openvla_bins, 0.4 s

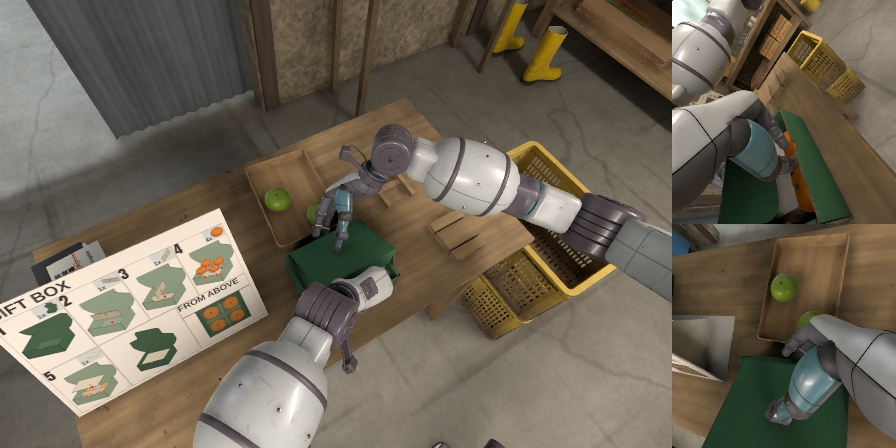R -17 29 912, -30 95 10, -40 -22 89, 85, tips 21 5 153, 30 111 155, 6 110 154. L 48 145 864, -20 15 97, -86 44 -25, 5, tips 21 -40 154, 24 -75 155, 8 -55 98. Base. Camera 910, 5 -49 -87

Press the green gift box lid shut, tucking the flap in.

128 128 128 128 128 128 180 128 128 128 128 128 128 128 128 128 131 123 111 143 118 136 9 128 128 128 128 128 128 129 128 124 128 128 128
